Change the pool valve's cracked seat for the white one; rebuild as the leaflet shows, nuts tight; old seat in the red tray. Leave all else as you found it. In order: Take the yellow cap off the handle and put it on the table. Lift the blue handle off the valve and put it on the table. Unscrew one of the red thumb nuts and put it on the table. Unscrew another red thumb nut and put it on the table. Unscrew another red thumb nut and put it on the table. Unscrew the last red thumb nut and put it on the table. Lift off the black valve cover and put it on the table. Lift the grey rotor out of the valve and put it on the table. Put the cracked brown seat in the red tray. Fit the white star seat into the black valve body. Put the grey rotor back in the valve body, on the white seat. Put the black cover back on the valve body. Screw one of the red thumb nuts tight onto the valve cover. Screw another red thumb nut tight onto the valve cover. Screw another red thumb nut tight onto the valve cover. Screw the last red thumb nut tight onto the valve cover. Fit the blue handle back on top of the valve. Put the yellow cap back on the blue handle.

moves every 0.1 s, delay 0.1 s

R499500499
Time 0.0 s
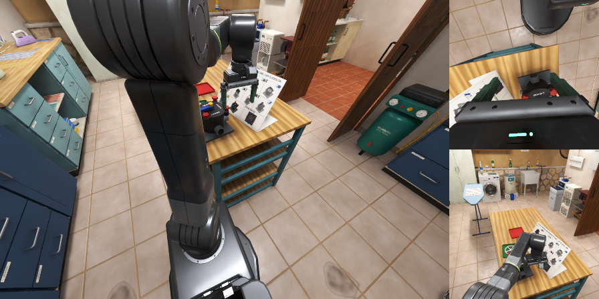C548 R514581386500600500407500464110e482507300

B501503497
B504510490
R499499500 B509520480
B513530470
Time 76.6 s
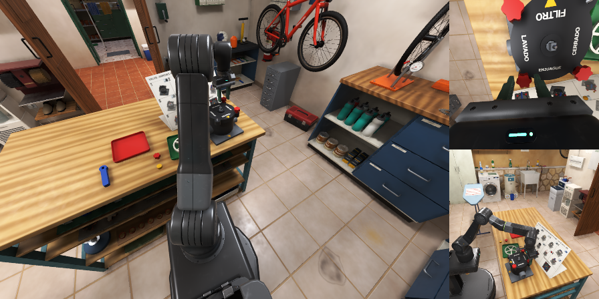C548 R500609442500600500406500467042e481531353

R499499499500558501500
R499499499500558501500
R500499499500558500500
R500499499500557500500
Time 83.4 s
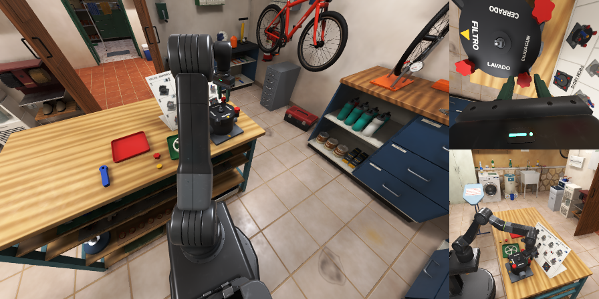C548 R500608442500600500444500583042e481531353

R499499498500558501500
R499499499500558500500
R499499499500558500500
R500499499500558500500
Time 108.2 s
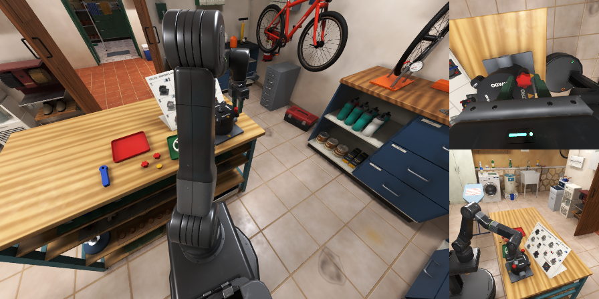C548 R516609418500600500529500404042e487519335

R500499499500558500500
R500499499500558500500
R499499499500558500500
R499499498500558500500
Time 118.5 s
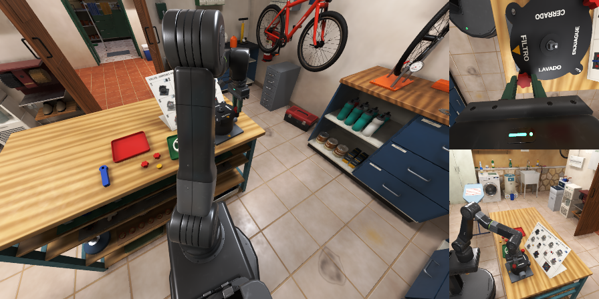C548 R516609418500600500431500572030e487519335

R499499499500442500500
R499498499500442500500
R499498499500442500500
R499498499500442500500
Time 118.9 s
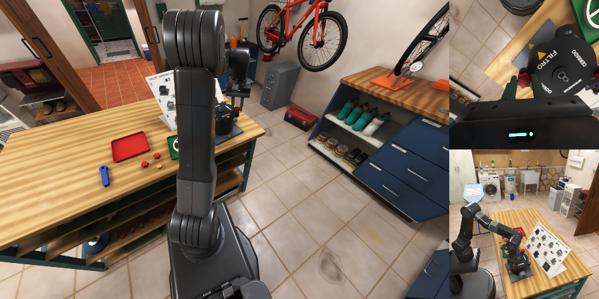C548 R516609418500600500401500483030e487519335

R499498499500442500500
R499498499501442500500
R499498499501442500500
R499498499500442500500
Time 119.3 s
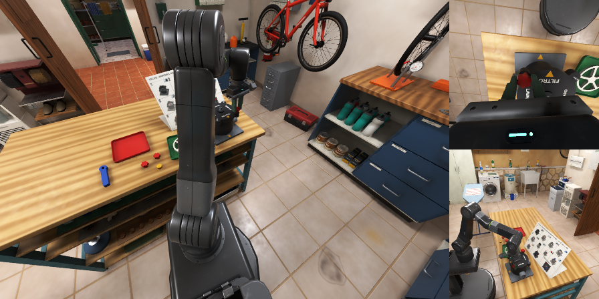C548 R516609418500600500450500413030e487519335

R499498499500442500500
R499498499501442500500
R499498499501442500500
R499498499500443500500
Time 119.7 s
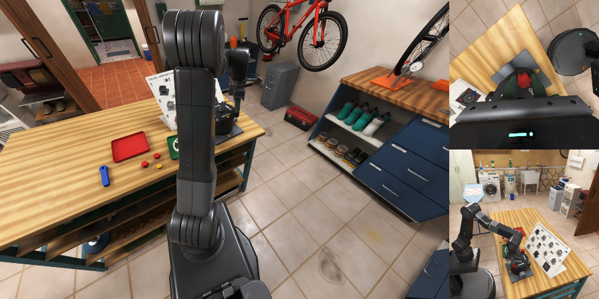C548 R516609418500600500524500403030e487519335

R499498499500447500512
R499498499501466500500
hold
R499498499500498500500
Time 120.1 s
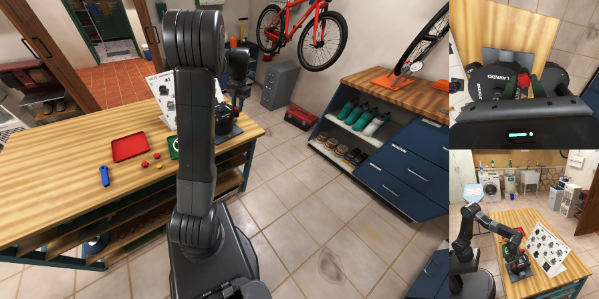C548 R516609418500600500576500435041e487519335

hold
hold
hold
R500500498500525500500
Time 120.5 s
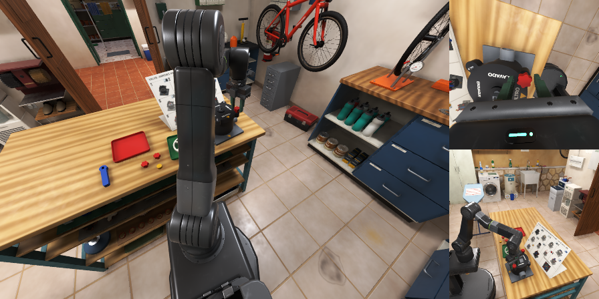C548 R516608418500600500576500435042e487519335

R500500498500549500500
R499499499500557500500
R499499499500557500500
R499499499500558500500
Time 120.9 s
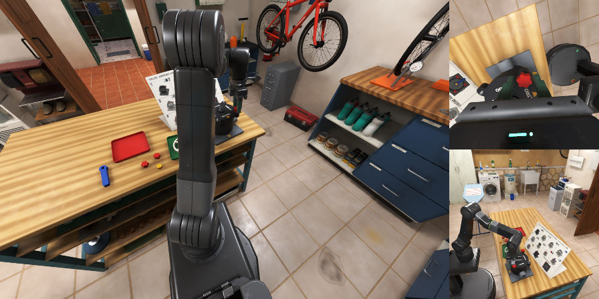C548 R516609418500600500497500400042e487519335

R500499498500558500500
R500499498500558500500
R499499499500558500500
R499499499500557500500
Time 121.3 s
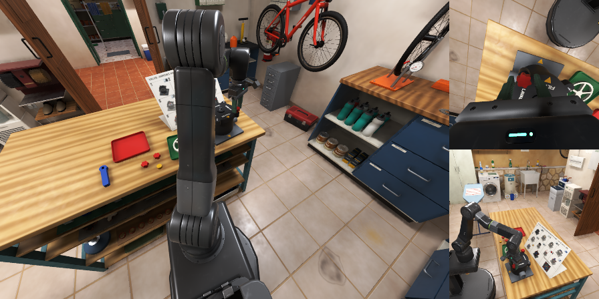C548 R516609418500600500428500430042e487519335

R499500499500557500500
R500500498500558500500
R500499499500558500500
R500499499500558500500
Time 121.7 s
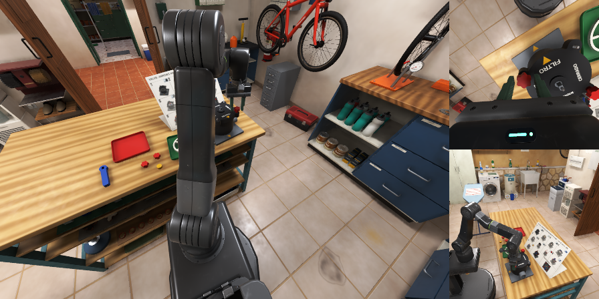C548 R516609418500600500400500510042e487519335

R499499499500558500500
R499499498500558500500
R499499498500557500500
R500499499500557500500
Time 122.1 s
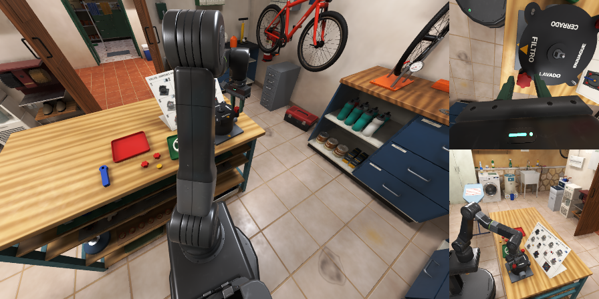C548 R516609418500600500444500583042e487519335

R500499499500558500500
R499499499500558500500
R499499498501558500500
R499499499501558500500
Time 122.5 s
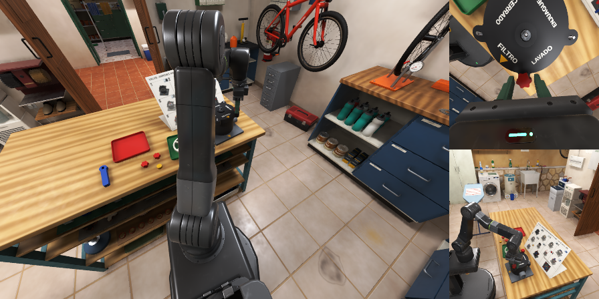C548 R516609418500600500538500593042e487519335

R500499499500558500500
R500500499500557500500
R500500499500553500460
R499499498500534500460
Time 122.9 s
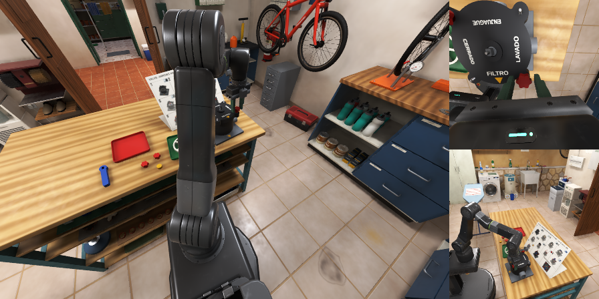C548 R516609418500600500590500543042e487519335

R499499498500512500460
hold
R499499499500500500490
R499499499500500500490
R499499499500500500490
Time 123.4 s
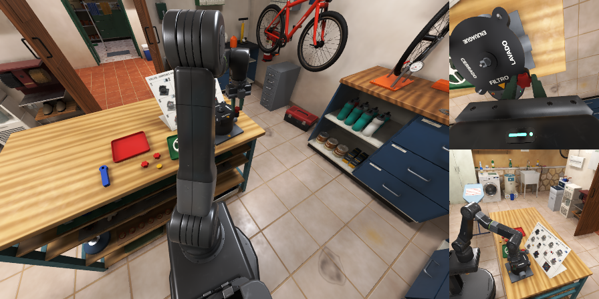C548 R516609418500600500594500533030e487519335

hold
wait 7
R499499499500475500500
R499499499500451500500
R499499499500443500500
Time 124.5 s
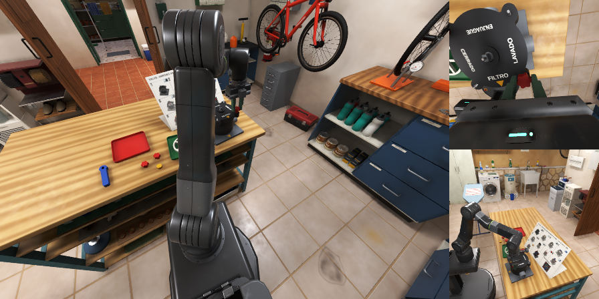C548 R516609418500600500576500564030e487519335

R499499499500443500500
R499499499500442500500
R499499499500442500500
R499499499500442500500
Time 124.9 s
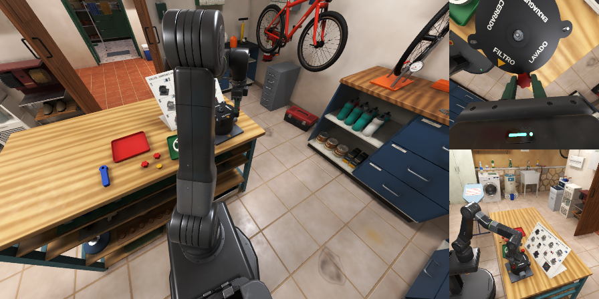C548 R516609418500600500489500599030e487519335

R499499499500442500500
R499499499500442500500
R499498499500443500500
R499498499500443500500
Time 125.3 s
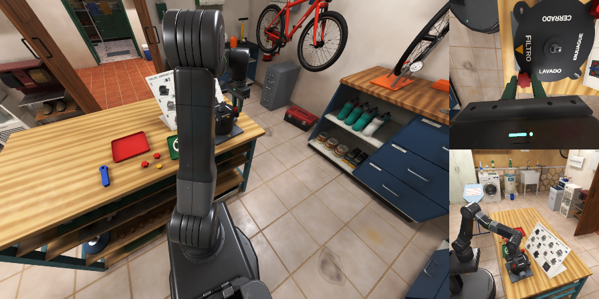C548 R516609418500600500417500556030e487519335

R499498499500442500500
R499498499500442500500
R499498499500442500500
R499498499500442500500
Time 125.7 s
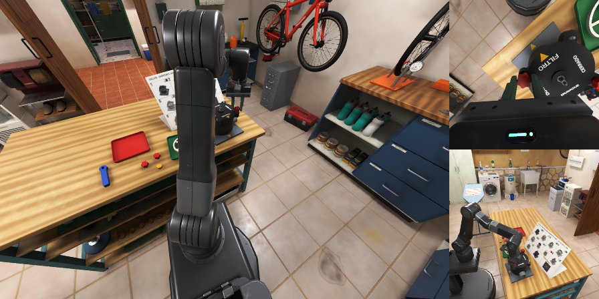C548 R516609418500600500401500483030e487519335

R499498499500442500500
R499498499500442500500
R499498499500442500500
R499498499500442500500
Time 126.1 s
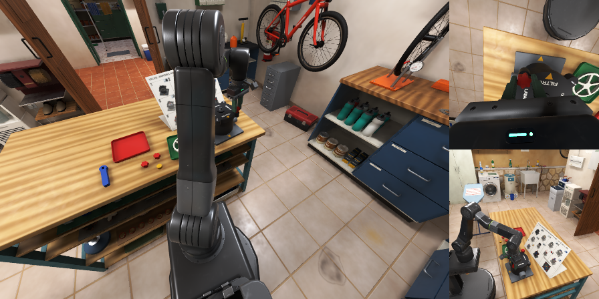C548 R516609418500600500450500413030e487519335

R499498499500442500500
R499498499500442500500
R499498499500443500500
R499498499500443500500
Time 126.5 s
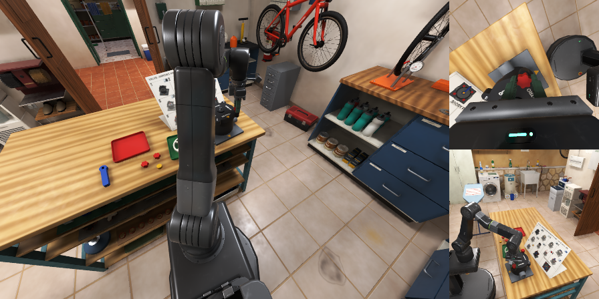C548 R516609418500600500544500410030e487519335

R499498499500446500512
R499498499500466500500
R499498499500488500500
hold
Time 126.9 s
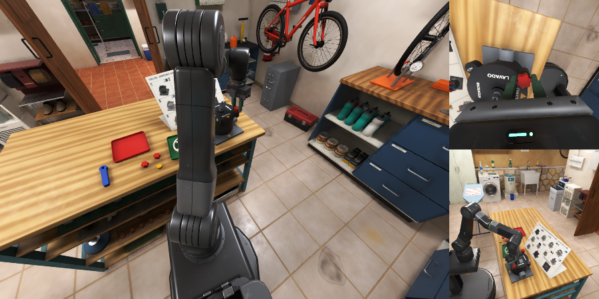C548 R516608418500600500576500435042e487519335

hold
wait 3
R500500498
hold
hold
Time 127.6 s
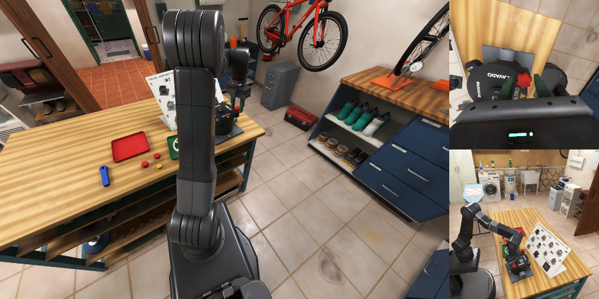C548 R516609418500600500576500435042e487519335

hold
R500499499501523500500
R500499499501547500500
R500499498500556500500
R499499498500557500500
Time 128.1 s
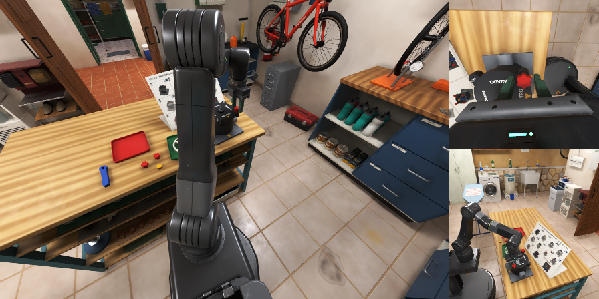C548 R516609418500600500540500408042e487519335

R499499499500557500500
R499499499500557500500
R500499499500557500500
R500499499500557500500
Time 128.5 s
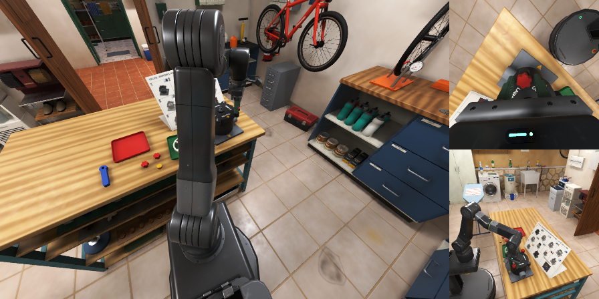C548 R516609418500600500447500415042e487519335

R499499499500556500500
R499499499500556500500
R499499498500557500500
R500499498500557500500
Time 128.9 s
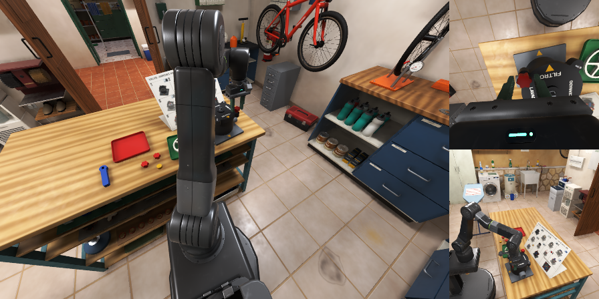C548 R516609418500600500401500484042e487519335

R500499499500557500500
R500499499500557500500
R499499499501556500500
R499499498501556500500
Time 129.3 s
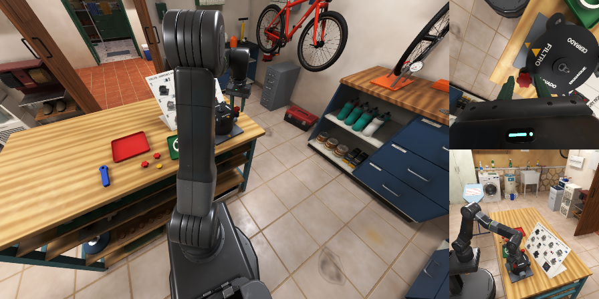C548 R516609418500600500417500556042e487519335

R499499498500557500500
R500499499500557501500
R500499499500557500500
R500499499500557500500
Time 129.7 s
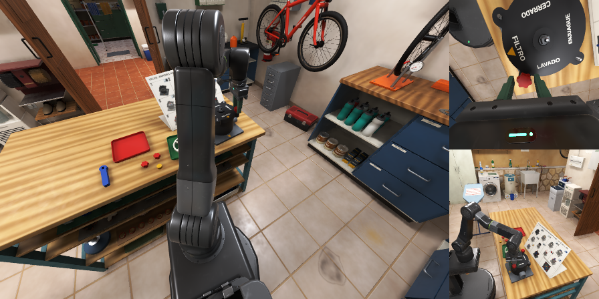C548 R516609418500600500488500599042e487519335

R499499499500556500500
R499499499500552500460
R499499499501533500460
R499499498501512500460
